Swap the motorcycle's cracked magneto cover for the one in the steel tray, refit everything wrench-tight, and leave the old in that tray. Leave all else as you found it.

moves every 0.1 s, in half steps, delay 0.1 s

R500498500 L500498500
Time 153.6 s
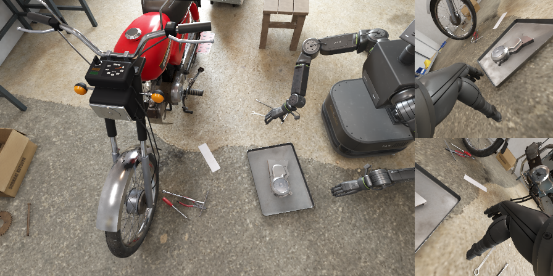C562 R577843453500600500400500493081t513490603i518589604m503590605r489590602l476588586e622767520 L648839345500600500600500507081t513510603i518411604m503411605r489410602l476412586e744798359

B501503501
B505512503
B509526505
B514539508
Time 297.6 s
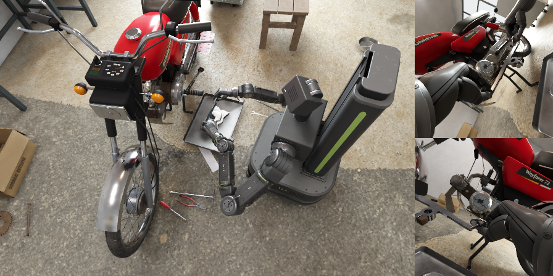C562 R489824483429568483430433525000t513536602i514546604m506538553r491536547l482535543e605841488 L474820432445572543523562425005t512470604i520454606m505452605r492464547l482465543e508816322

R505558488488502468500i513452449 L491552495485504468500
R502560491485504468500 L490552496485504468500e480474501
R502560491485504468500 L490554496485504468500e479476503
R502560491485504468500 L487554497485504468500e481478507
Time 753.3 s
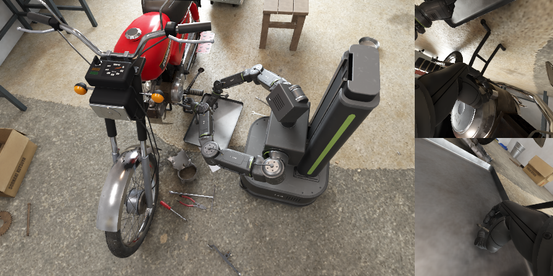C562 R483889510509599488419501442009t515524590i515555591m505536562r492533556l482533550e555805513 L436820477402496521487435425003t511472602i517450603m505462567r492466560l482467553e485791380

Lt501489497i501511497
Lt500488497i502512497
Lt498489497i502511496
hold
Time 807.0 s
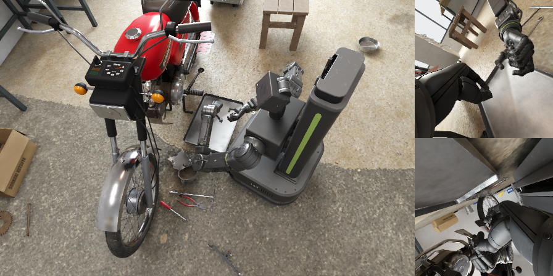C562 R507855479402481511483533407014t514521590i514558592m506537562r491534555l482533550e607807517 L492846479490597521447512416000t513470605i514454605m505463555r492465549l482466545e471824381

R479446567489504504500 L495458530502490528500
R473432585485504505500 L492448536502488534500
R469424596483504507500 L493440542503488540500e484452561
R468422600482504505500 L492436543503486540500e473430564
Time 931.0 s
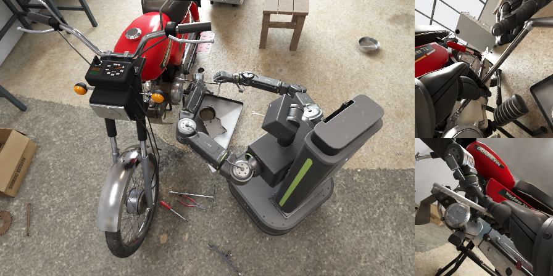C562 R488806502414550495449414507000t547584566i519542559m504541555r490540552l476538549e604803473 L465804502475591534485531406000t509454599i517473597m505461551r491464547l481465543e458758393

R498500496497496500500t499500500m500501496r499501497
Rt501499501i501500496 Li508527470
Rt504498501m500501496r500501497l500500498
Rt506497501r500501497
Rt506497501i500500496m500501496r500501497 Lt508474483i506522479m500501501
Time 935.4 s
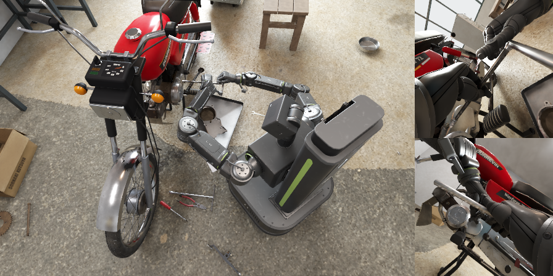C562 R492806501414550494449414508000t553581566i519540556m504540552r490537547l476537543e608803472 L478805500475591532484528405000t510454597i518476594m505461552r492464547l481465543e459757395

R530566526472498502500 L529558531485502502500
R525570530469498502500i500500496 L524562534485502502500
R522572530469498502500 L522562535485502502500
R519572530469498502500 L521562537485502502500
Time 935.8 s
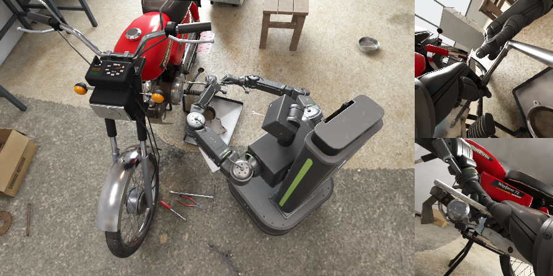C562 R498818506413547484450416523000t553581566i519540556m504540552r490537546l476537543e609807470 L484816506473594522484518403000t510454597i518476594m505461552r492464547l481465543e467761403

R515566529472498502500 L517560536485502502500
R499550523479498500500 L502544528489502501500
R485528514487498499500i500500497m500501498r500501499l499500500 L487526518492502501500
R482510505m500501497 L482508508
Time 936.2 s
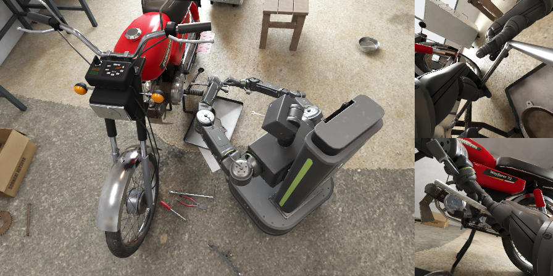C562 R500828511413543476451420535000t553581566i519540556m504540552r490537546l476537543e603810468 L485826511472595513483509402000t510454597i518476594m505461552r492464547l481465543e478768411

R489502501
Ri501500495m500501495r500502496l500501498
hold
hold
Lt507475482i505519479r500499499
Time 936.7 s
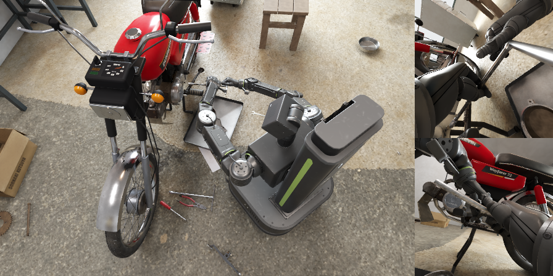C562 R498829511413543476450421536000t553581566i519539556m504540552r490537546l475537542e600810468 L483827512472595512483507402000t510454597i518476594m505461552r492464547l481465543e480770412

hold
L501496498
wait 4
L501494498500502500500
hold
hold
hold
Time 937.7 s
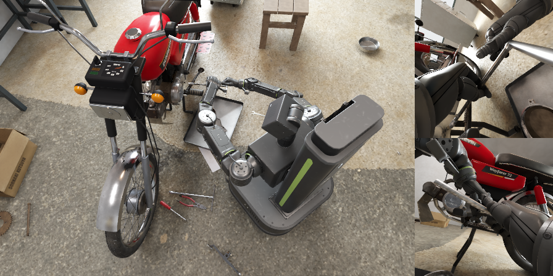C562 R498829511413543476450421536000t553581566i519539556m504540552r490537546l475537542e600810468 L484827512472595512483507402000t510454597i518477593m505461552r492464547l481465543e480770412

R490494505 L492492503
R481492510503498500500 L482488508
R475490510 L476488509
R478494507 L479492506t507475483i506519478
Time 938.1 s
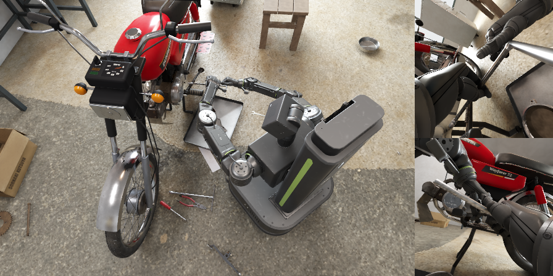C562 R497829512413543476450421536000t553581566i519540556m504540552r490537546l475537542e598810468 L482826513471595512483507402000t510454597i518476594m505461552r492464547l481465543e480770412

hold
hold
hold
hold
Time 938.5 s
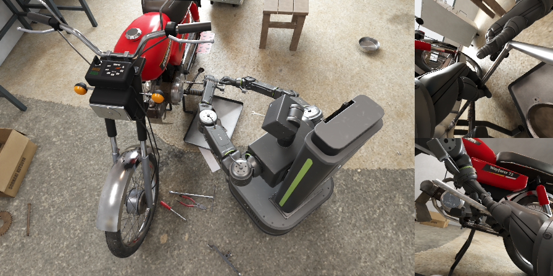C562 R494828513413544476450421535000t554581566i519539555m504540552r490537546l475537542e594808469 L480826514472595512483507402000t510455598i518477593m505461552r492464547l481465543e481771413

hold
R497500500 L499498502e506516502
R496502502 L496500502
R496502502 L496502502
R497502500
hold
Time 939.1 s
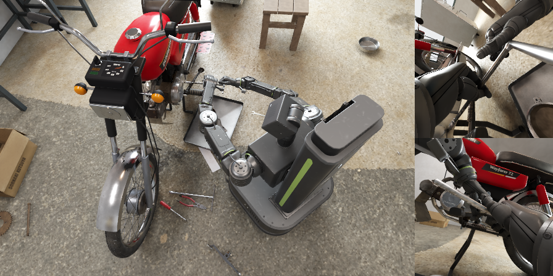C562 R493829514413544476450421535000t554581566i519539555m504540552r490537546l475537542e593808468 L479826514472595512483507402000t510455598i518477593m505461552r492464547l481465543e482773413

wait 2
R500498497
R497498497 L500496497
L497498497e500512497
R494500498 Le500514497
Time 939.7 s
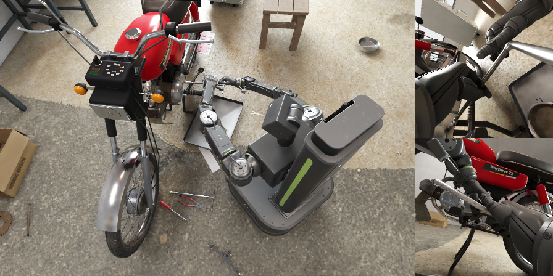C562 R493829514413544476450421535000t554581566i519539555m504540552r490537546l475537542e592808468 L479826514472595512483507402000t510455598i518477593m505461552r492464547l481465543e482773413

L497498497
R494500498 L497496497
L497496497
hold
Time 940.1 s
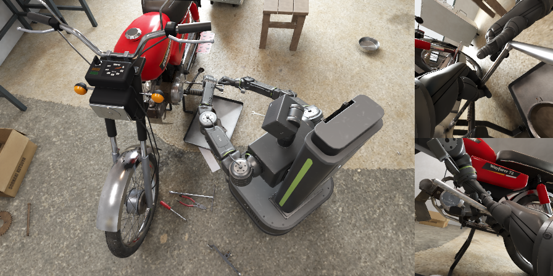C562 R492829514413544476450421535000t554581566i519539555m504540552r490537546l475537542e591808468 L478827514472595512483507402000t510455598i518477593m505461552r492464547l481465543e482775413

R497498497
L498496499
R497498497
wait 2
R497498497498498499500
R498498496497498500500
R498500496494498500500
R498500496494500500500
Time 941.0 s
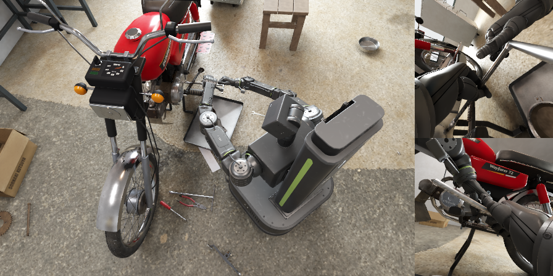C562 R492829514413543476451421536000t554581566i519539555m504540552r490537546l475537542e591808468 L478827514471595512482507402000t510455598i518477593m505461551r492464547l481465543e482775413

R498500496494500500500
R498498496494498500500 L498496499
hold
R497498497497498500500
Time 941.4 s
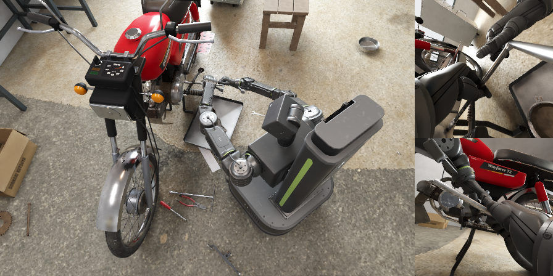C562 R492830514413542475451422539000t554581566i519539555m504540552r490537546l475537542e591809468 L478827514471595512482507402000t510455598i518477593m505461551r492464547l481465543e482775413

Lt507474481i505518480
hold
hold
R497498497504498498500
R498498499508498497500
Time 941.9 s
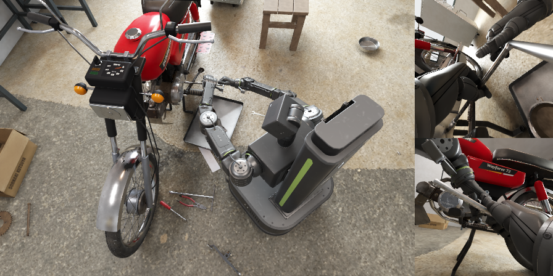C562 R492829514413541474452422540000t554581566i519539555m504540552r490537546l475537542e591809468 L478827514471595512483507402000t510455598i518477593m505461551r492464547l481465543e483775413

R498498499511498496500 L500498497
R498498499510498498500 Lt506475483i505519479
R498500499507498498500
hold
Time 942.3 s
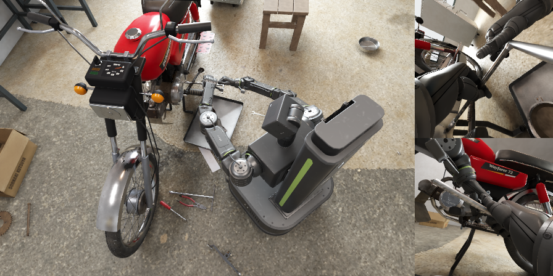C562 R492830514413543476451421536000t554581566i519539555m504540552r490537546l475537542e591808468 L478827514471595512483507402000t510455598i518477593m505461551r492464547l481465543e482775413

R498498499504500498500
Lt507474482i506519477
hold
hold
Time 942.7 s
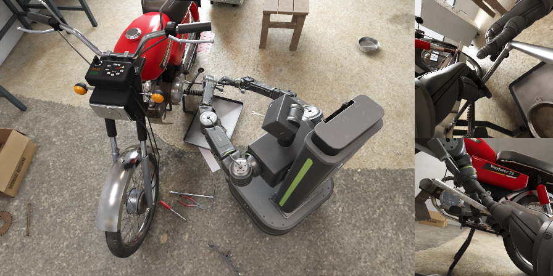C562 R492830514413544477451420535000t554581566i519539555m504540552r490537546l475537542e591808468 L478827514471595512483507402000t510455598i518477593m505461551r492464547l481465543e482775413

Li505518479
hold
hold
hold
R500498497 L503496497
hold
R501498498
R501498498500498500500
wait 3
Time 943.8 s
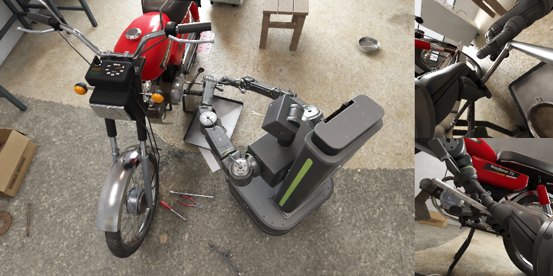C562 R493830514413544477450420534000t554581566i519539555m504540552r490537546l475537542e591808468 L478827514472595512483507402000t510455598i518478593m505461551r492464547l481465543e482775413

hold
hold
R498498499 L500496497
R497498497 L498496499
hold
R498498499
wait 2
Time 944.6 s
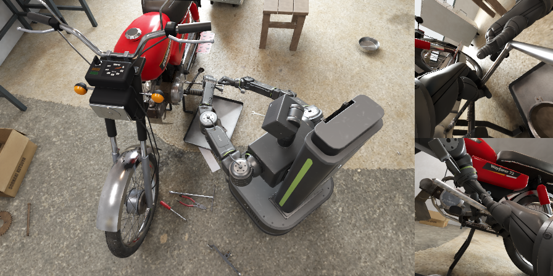C562 R492830514413544477450420534000t554581566i519539555m504540552r490537546l475537542e591808468 L478827514472595512483507402000t510455598i518478593m505461551r492464547l481465543e483775413

hold
R496498499 L497496497
R490498499 L491496498
hold
hold
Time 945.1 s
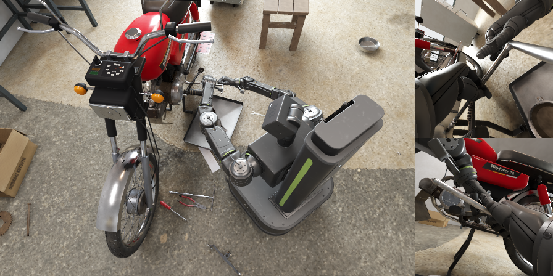C562 R491830514413544477450420534000t554581566i519539555m504540552r490537546l475537542e590808468 L477827514471595512483507402000t510455598i518478593m505461551r492464547l481465543e483775413

hold
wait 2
R497500495489498501500 L498496499
R494500492478498504500
R494502489466498505500 L497496497
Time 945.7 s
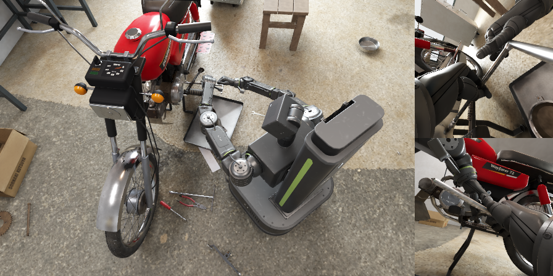C562 R491830514413544477451420535000t554581566i519539555m504540552r490537546l475537542e589808468 L477827515471595512483507402000t510455598i518478593m505461551r492464547l481465543e483775413

R493502486461498505500
R495502488469498505500
hold
hold
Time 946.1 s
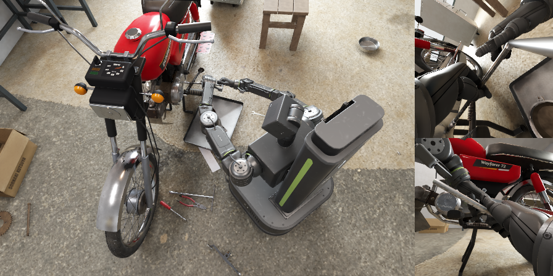C562 R491830513412535469453427550000t554581566i519539555m504540552r490537546l475537542e589809467 L477827515471595512483507402000t510455598i518478593m505461551r492464547l481465543e483775413

hold
R497496495 Lt505477485i504516483
R498496493i500500497m500501497r500501497l500500499 L497494497t503483490i503512489m501501501l500500499
Ri500500505m500499507r500499507l501498506 Lt502490496i502507495
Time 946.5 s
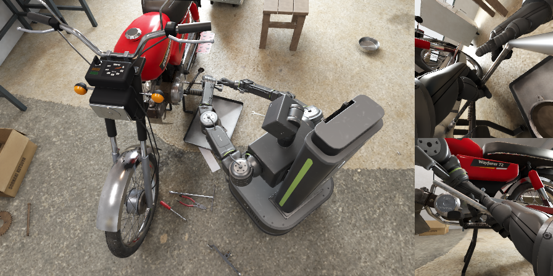C562 R491830512411534468454428552000t554581566i519539555m504540552r490537546l475537542e589810467 L477827515471595512482507402000t510455598i518478593m505461551r492464547l481465543e483775413

Ri499511523m500509529r500506528l501504523 Lt501496499i500502499m500501500
Ri500526531m500524538r499526541l499517532 Lt501501501i500499501m500501501
Rt500500501i500525524m500531532r498526533l499520526 Lt500501501i499498502
Ri501517511r497524516l499517512 Lt501501501i499496503
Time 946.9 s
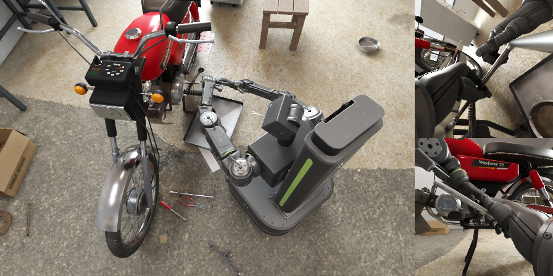C562 R491830512412534467453429552000t554580567i518553582m504551585r489547580l476543569e589810467 L477827514471595512482507402000t509459600i518475596m505461551r492464546l481465542e483775413

Ri501509503m500513504r500512504l498508504 Lt501501501i499495503
Rl499505502 Li499495503
Rr501503501l499503501 Lt502500500i499495503l501500501
Rt500499500 Lt503500500i499494503
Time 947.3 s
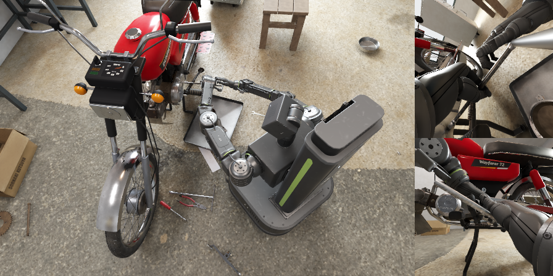C562 R490830512412534467453429552000t554581567i519567588m504570593r489565589l474556576e589810467 L476827514472595512482507402000t508461601i517473597m506462552r492464546l481465542e483775413

R500496500 Lt504501501i499494504
R503490505
R511480512 Lt504501501
R523470523 L501496498
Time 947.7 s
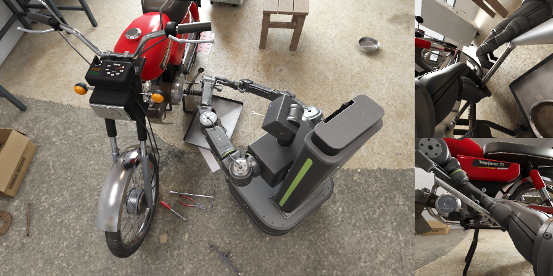C562 R491829512412534467453429552000t554580567i519567588m504571593r489566589l473557576e589809467 L476827515472595512482508402000t508461602i517472598m506462552r492464547l482465543e483775413

R535460530
R550458534t500501500
R565458533
R564466527
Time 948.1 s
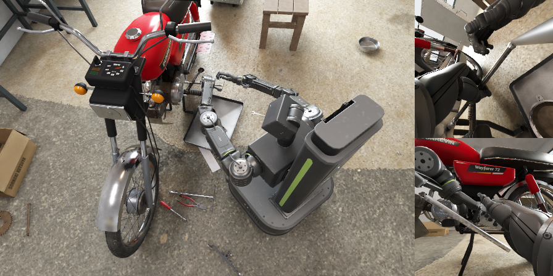C562 R497823517412534467453429552000t554580567i519567588m504571593r489566589l473557576e593807470 L476827515472595512482507402000t508461602i517471599m506462552r492464547l482465543e483775413

R554472521
R532482512
hold
R504496501
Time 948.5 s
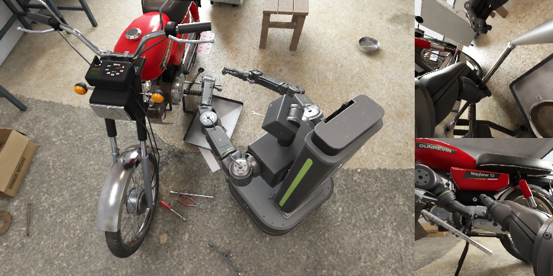C562 R505819521412534467453429552000t554581567i519567588m504571593r489566589l473557576e601805472 L476827515472595512482507402000t508461602i517471599m506462552r492464547l482465543e483775413

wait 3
Ri500502501
Rt498502499i500515506m500508505r500503502l500501501
Rt496504497i501531507m500527508r499517507l499507504
Rt494505497i502542497m500543503r497539504l497522507
